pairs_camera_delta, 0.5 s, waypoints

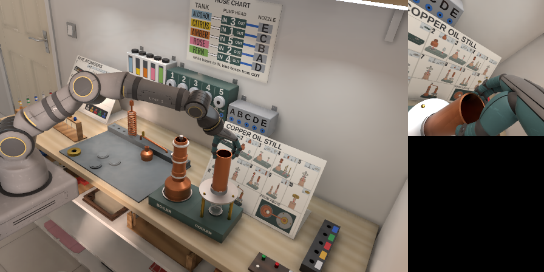R 65 62 1001, -9 86 50, 97 -4 25, 46, tips 13 9 105, 20 69 105, 5 68 105. Base. Camera 1590, 9 -87 -49

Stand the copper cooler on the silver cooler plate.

position x=+0 y=+1 z=+0 rotation rx=+0.0 ry=+0.0 rz=+0.1 grip=+17 thumb thumb_x=+0 thumb_y=-9 thumb_z=+0 index index_x=+0 index_y=+9 index_z=+0 middle middle_x=+0 middle_y=+9 middle_z=+0 | base forward=+0 left=+0 turn_left=+0.0
